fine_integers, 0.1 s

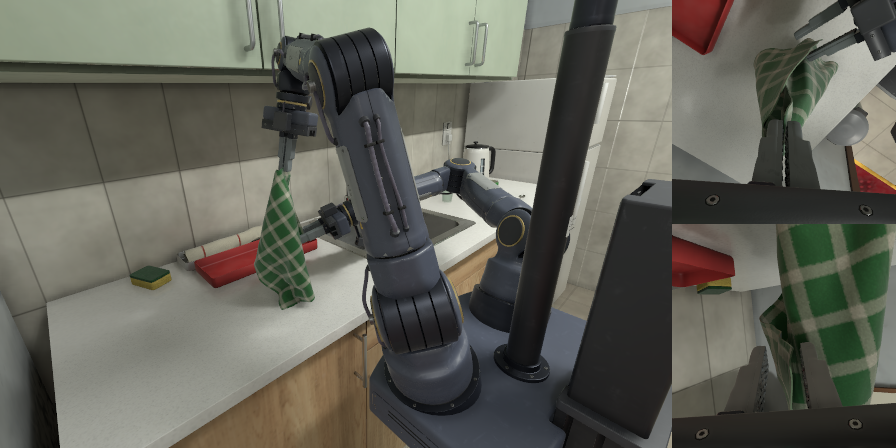R 474 137 154, 36 88 -31, -93 38 0, 25. L 459 170 344, 8 18 -98, -86 -49 -16, 2. Base. Camera -188 544 480, 73 -58 -36, -63 -77 -4
47443,13732,15431,-10964,16342,8016,2536,45860,17040,34353,-25554,14636,301,228,0,0,0

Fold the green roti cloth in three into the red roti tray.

47413,13672,15450,-10959,16340,8015,2536,45865,17023,34359,-25558,14612,300,123,7,1,0
